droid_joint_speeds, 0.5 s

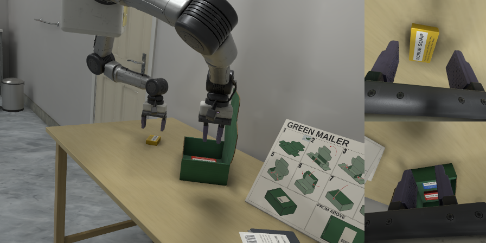R joints 74 52 -113 117 62 -64 -8, 385 -242 209, 0 0 -100, -99 13 0, 30. L joints -17 35 -29 119 19 -85 114, 228 240 82, 0 0 -100, -97 25 0, 73. Torso joints 542. Base. Camera 159 -1278 542, 12 96 -27, 99 -9 11

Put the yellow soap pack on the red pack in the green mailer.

[0.00, 0.00, 0.00, 0.00, 0.00, 0.00, 0.00, 0.68, 0.00, 0.01, 0.02, -0.12, 0.02, 0.11, -0.05, 0.25, 0.000, 0.000, 0.000, 0.000]
